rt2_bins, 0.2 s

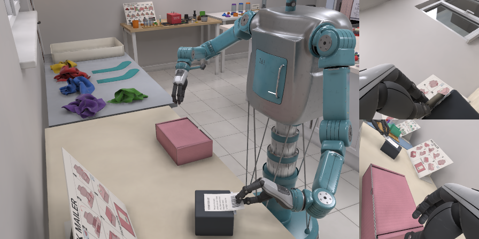R 447 -199 163, 12 12 -99, 69 70 17, 26, tips 15 26 125, 21 67 126, 4 68 125. L 516 413 87, 80 -38 -47, -42 20 -88, 0, tips 15 -39 125, 21 -53 126, 4 -54 126. Base. Camera 957 1034 718, -34 -83 -44, -92 39 -3

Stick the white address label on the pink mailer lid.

0 128 128 128 128 128 128 185 128 128 128 128 128 128 128 128 128 123 130 146 128 128 128 255 129 121 126 127 132 126 128 130 127 128 128 128
